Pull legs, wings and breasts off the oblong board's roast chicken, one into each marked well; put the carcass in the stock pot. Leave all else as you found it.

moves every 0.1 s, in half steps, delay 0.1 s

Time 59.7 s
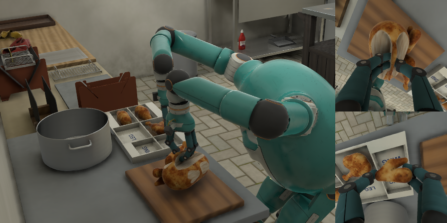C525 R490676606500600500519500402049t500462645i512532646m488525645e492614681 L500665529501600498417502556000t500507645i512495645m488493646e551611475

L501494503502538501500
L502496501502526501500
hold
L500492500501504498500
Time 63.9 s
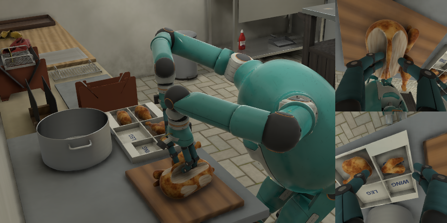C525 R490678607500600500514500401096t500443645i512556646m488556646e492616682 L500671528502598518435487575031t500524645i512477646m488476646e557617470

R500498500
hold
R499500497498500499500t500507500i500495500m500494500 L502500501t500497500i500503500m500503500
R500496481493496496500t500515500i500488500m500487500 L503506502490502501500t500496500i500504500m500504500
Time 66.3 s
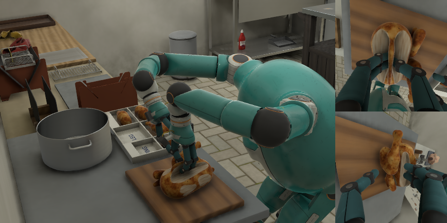C525 R495670554538578450548438438055t500463646i512536647m488535647e482634657 L501674527501600499439501579000t500506644i512493646m488491646e551616473

R521534478
R516528482
R510520488
R504512493
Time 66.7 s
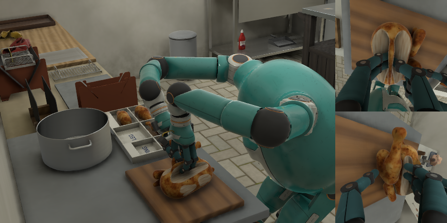C525 R499676549537579451549438438055t500463646i512536647m488535647e482637653 L501674528501600499439501579000t500506644i512493646m488491646e551616473

hold
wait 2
Rt500509500i500491500m500491500
Rt500512500i500488500m500488500
Rt500513500i500487500m500488500
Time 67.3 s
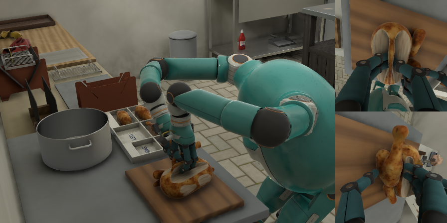C525 R500678549537579451548438438052t500465646i512534647m488534647e482638652 L501674528501600499439501579000t500506644i512493646m488491646e551616473

Rt500499500i500491500m500487500
Rt500508497i500494498m500497499
Rt500522492i500486495m500489496
Rt500534486i500479492m500482492 L500498500
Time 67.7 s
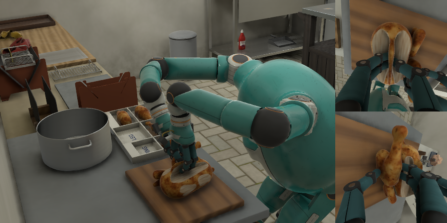C525 R500677549537579451548438438040t500468646i512526648m488523648e482638652 L501674528501600499439501579000t500506644i512493646m488491646e551616473

Rt500534485i500476491m500479491
R500498500498500499500t500533486i500475491m500478492
R499498502495500497500m500478492
R498498503491500492500
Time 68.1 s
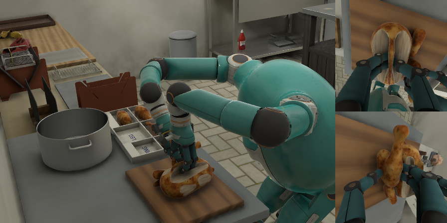C525 R500678549537579451548438438034t500473645i512526646m488523646e482638652 L501674528501600499439501579000t500506644i512493646m488491646e551616473

R497498505486500489500e499522528
R496498507481500488500
R496498507481500488500
R497496508483500486500t500531487i500473489m500476490
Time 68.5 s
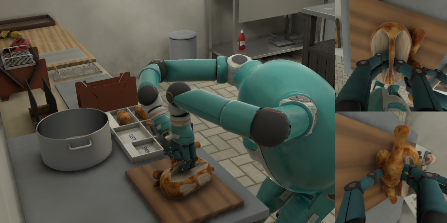C525 R499678549542572445544431443035t500474644i512527647m488524647e482642656 L500674528501600499439501579000t500506644i512493646m488491646e551616473

R497496508486500489500
R497494505490500494500
R499500502
Ri500478492m500479492
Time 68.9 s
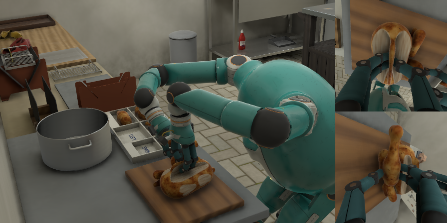C525 R499678550546564439539423449029t500475644i512523645m488521645e482648660 L501674527501600499439501579000t500506644i512493646m488491646e551616473

hold
hold
R497490505
R491476513500498500500
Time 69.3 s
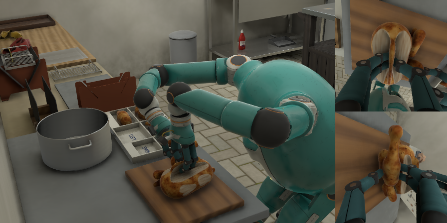C525 R499677550546564438539423450029t500475644i512523645m488521645e482648660 L501674527501600499439501579000t500506644i512493646m488491646e551616473

R481462530499494509500
R471454545499490521500
R461454561502484534500e507452538
R455462571503478547500e511446543
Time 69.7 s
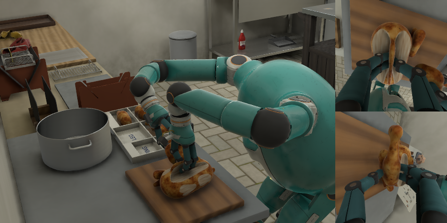C525 R493669558542568440550427453029t500475644i512523645m488521645e482644664 L501674527501600499439501579000t500506644i512493646m488491646e551616473

R453472577504472553500e512454544
R452480578506470554500e515458543
R452486578510468551500
R452486578511466553500
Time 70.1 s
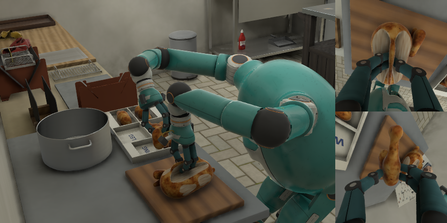C525 R484665573526581448579451463029t500475644i512523645m488521645e485634674 L501674527501600499439501579000t500506644i512493646m488491646e551616473

R455496578515466550500
R453496577516464549500
R453498577519464548500
R453502577522464547500e522482540
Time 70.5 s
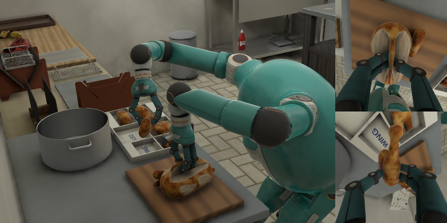C525 R471663592501593462599494487029t500475644i512523645m488521645e488629683 L501674527501600499439501579000t500506644i512493646m488491646e551616473

R452506578524462544500e523484541
R454512580528462542500e523492541
R454518575529464540500e521498537
R459522567527468536500
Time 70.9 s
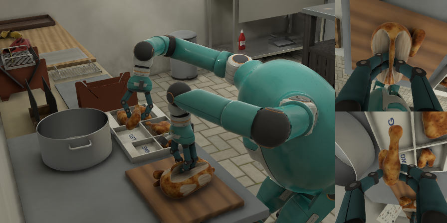C525 R460665609477595477595527517029t500475644i512523645m488521645e493627692 L501674528501600499439501579000t500506644i512493646m488491646e551616473

R470524550520476525500
R482526531514486516500
R491520513506494509500
R497514505
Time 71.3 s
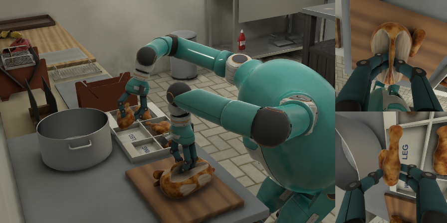C525 R453671619464592484585539536029t500475644i512523645m488521645e497628698 L501674527501600499439501579000t500506644i512493646m488491646e551616473

hold
hold
hold
R503512499
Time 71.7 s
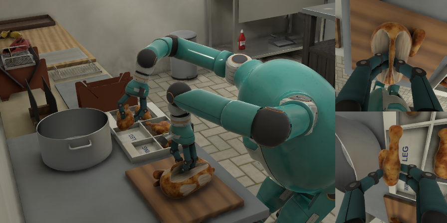C525 R453672619464592484585539536029t500475644i512523645m488521645e497629699 L501674528501600499439501579000t500506644i512493646m488491646e551616473

R506526499
R506540499503498499500
R503546499
R501544498500500500500
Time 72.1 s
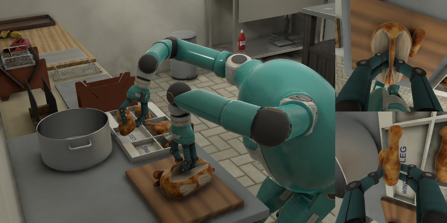C525 R454679619464592485584539537029t500475644i512523645m488521645e497631699 L501674528501600499439501579000t500506644i512493646m488491646e551616473

R502536501
R502524501
R500512500
R500504500
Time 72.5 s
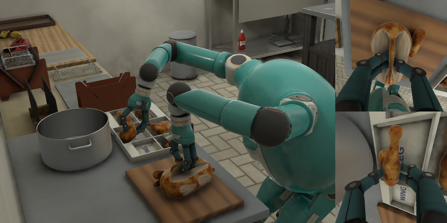C525 R454686619464592485585539537029t500475644i512523645m488521645e496634700 L501674528501600499439501579000t500506644i512493646m488491646e551616473

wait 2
R499502502t500523492i500483495m500484495
Rt500508498i500494499m500494499
Rt500499500i500501500m500501500
R500502500t500498500i500502500m500502500 Li500523487m500522490
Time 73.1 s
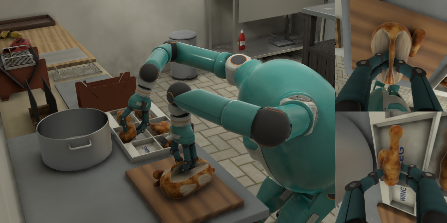C525 R454686619464592485584539537031t500475645i512524646m488521646e496634700 L501674527501600499439501579000t500506644i512493646m488491646e551616473

Rt500498500i500502500m500503500
Rt500497500i500503500m500503500
Rt500491500i500508500m500511500
Rt500490500i500509500
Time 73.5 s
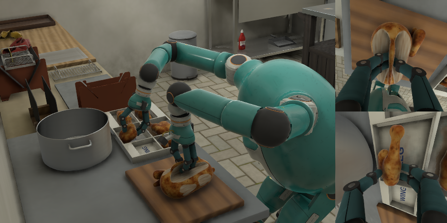C525 R454686619464592485584539537037t500472645i512527646m488525646e496635700 L501674527501600499439501579000t500506644i512493646m488491646e551616473

Rt500494501i500509500
Rt500499501
Ri500503500m500501501
R500496500t500495500i500507500m500507501
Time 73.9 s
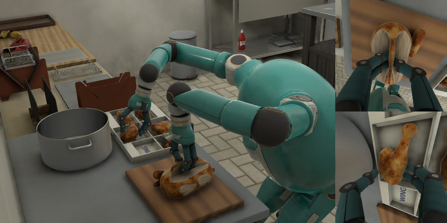C525 R454686619464592485585539537056t500463645i512538646m488535646e496635700 L501674527501600499439501579000t500506644i512493646m488491646e551616473

R505486503t500486500i500516499m500515500
R511472505t500479500i500524498m500521500
R519456503497504498500i500518499e510474506 Le499500502
R527446498492510495500i500505500
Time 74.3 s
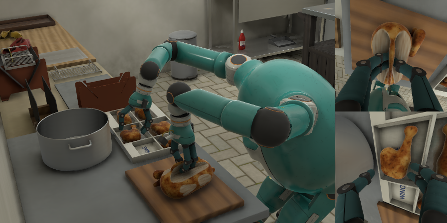C525 R455684619464592485585539537075t500455646i512550646m488545647e497633700 L501674527501600499439501579000t500506644i512493646m488491646e551616473

R535450489486522489500i500497501
R537460479480532483500i500495501
R539472468475540477500
R538480463471546474500
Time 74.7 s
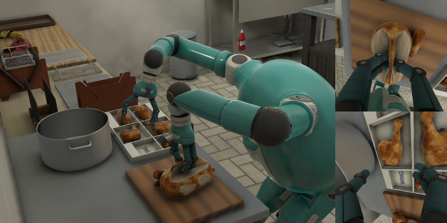C525 R463673617469593480592535519099t500442646i512559646m488557647e498628701 L501674527501600499439501579000t500506644i512493646m488491646e551616473

R538486460472548473500
R538488460473548471500
R536488459476548468500e493494488
R531490458477548466500
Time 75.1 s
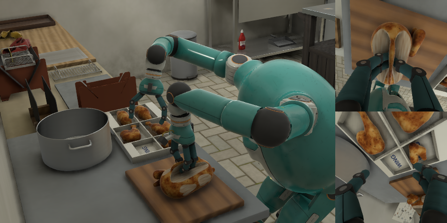C525 R471669609478593472597518484098t500442646i512558647m488557647e496628698 L501674527501600499439501579000t500506644i512493646m488491646e551616473

R527492458477548466500
R525494457479546465500
R524496456481546464500
R519496455482546462500
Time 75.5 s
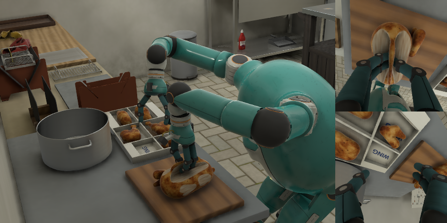C525 R479667599492591460583484446098t500442646i512558647m488557647e494628695 L501674528501600499439501579000t500506644i512493646m488491646e551616473

R515498455484546461500
R513500454485544460500e488504478
R510502452487544458500
R506502449488544459500
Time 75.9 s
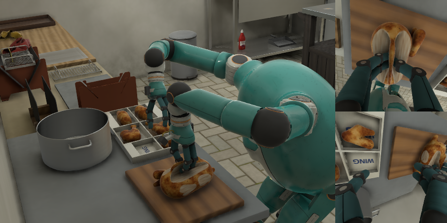C525 R483666588503587451551456426098t500442646i512558647m488557647e491630690 L501674527501600499439501579000t500506644i512493646m488491646e551616473

R503504447489542457500
R499504447490542456500
R496508447493542452500
R492510445494540453500
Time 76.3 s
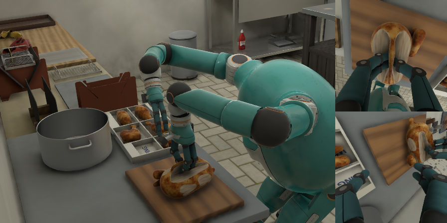C525 R484667577513580442508441420098t500442646i512558647m488557647e488633684 L501674527501600499439501579000t500506644i512493646m488491646e551616473

R491510444495538452500e484518461
R489510443496536450500e485518460
R486512444498536451500e487522458
R485514443498534451500e488526456
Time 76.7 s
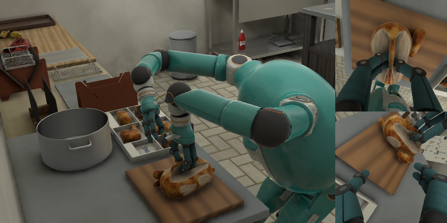C525 R483669564524572435463444426098t500442646i512558647m488557647e485637675 L501674527501600499439501579000t500506644i512493646m488491646e551616473

R485520443500532452500e489530455
R487522446500528455500e493528460
R492520457500520467500
R497516467500512481500
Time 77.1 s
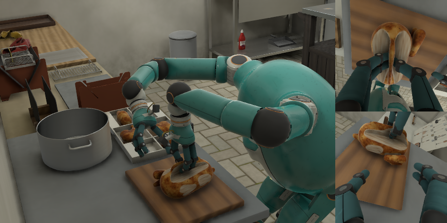C525 R480672552532562428430465438098t500442646i512558647m488557647e482643665 L501674527501600499439501579000t500506644i512493646m488491646e551616473

R504516479501506491500
R505508489
hold
R500500500
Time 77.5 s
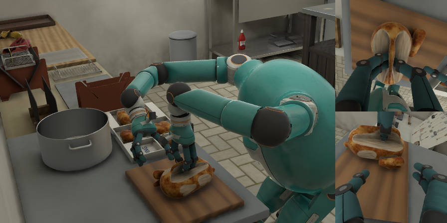C525 R480675546534559427423473442098t500442646i512558647m488557647e482646661 L501674527501600499439501579000t500506644i512493646m488491646e551615473

hold
hold
R505504489
R511510479499500502500
R518518469
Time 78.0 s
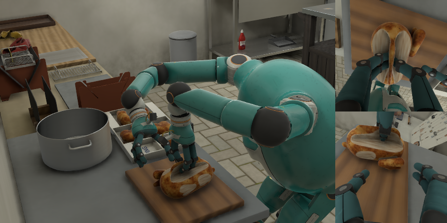C525 R480676545534559427423472442098t500442646i512558647m488557647e482646660 L501674528501600499439501579000t500506644i512493646m488491646e551615473

R519524463
R516524465
R510522473
R506514483
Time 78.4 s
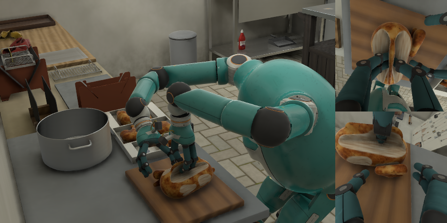C525 R484680538534559427423472442098t500442646i512558647m488557647e482648654 L501674527501600499439501579000t500506644i512493646m488491646e551615473

R505508492
hold
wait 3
Rt500503500i500496500m500496500
Rt500511500i500488500m500489500
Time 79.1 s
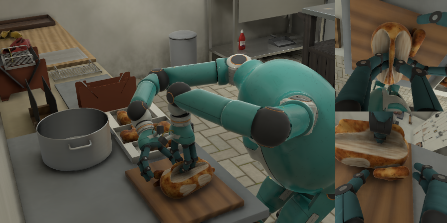C525 R485682535533559426423471442098t500442646i512558647m488557647e482649652 L501674527501600499439501579000t500506644i512493646m488491646e551615473

Ri500488500m500488500
Rt500508500i500488500m500488500
Rt500505500i500488500m500488500
Rt500504500i500488500m500488500
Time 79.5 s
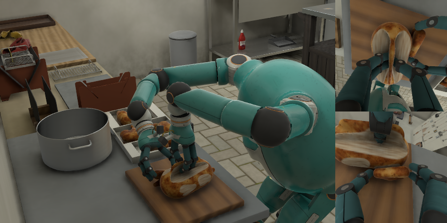C525 R485682535533559426423471442076t500452646i512545647m488545647e482649652 L501674527501600499439501579000t500506644i512493646m488491646e551615473

Rt500495500i500499500m500500499
Rt500508500i500493499m500493499
R503500499499500502500t500523497i500484497m500484497
Rt500532494i500475495m500475495
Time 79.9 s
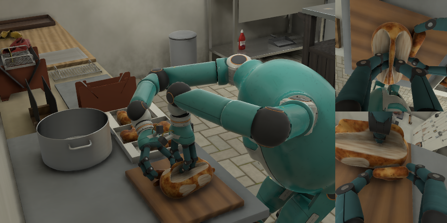C525 R485682535533559426423471442073t500451646i512541647m488541647e482649652 L501674527501600499439501579000t500506644i512494646m488491646e551615473

R500500500i500475495
R500500500496500502500t500534492i500470493m500470493
R499500502493500507500e500496512
R501500503490500515500
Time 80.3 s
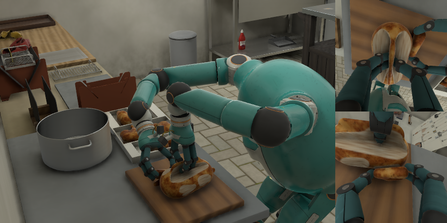C525 R485682535532558426424470443064t500456645i512537646m488537646e482650652 L501674527501600499439501579000t500506644i512494646m488491646e551615473

R500500504487500520500
R498500506486500517500 Lt500474483m500523488
R496500507490500512500
R496500507495500508500
